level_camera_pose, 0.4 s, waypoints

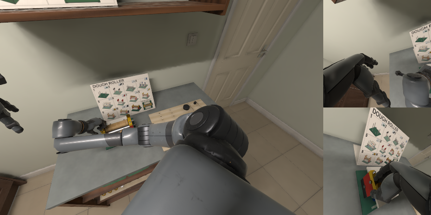R -382 579 349, -1 100 1, 35 0 94, 29, tips 17 25 124, 26 69 124, 6 72 125, -13 40 65. L -477 280 209, 0 100 0, 80 0 -61, 96, tips 17 13 122, 29 -106 123, 6 -107 125, -18 -107 121. Base. Head -53 47. Camera 711, 0 73 68, 100 0 0
R405645337499600501535500594029t500500500i500500500m500500500r500500500 L381570302500600500580500439096t500500500i500500500m500500500r500500500 B500500500 E500500

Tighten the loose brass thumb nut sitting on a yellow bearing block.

R405645337499600500535500594031t500498500i500501500m500498499r500500502 L381570303
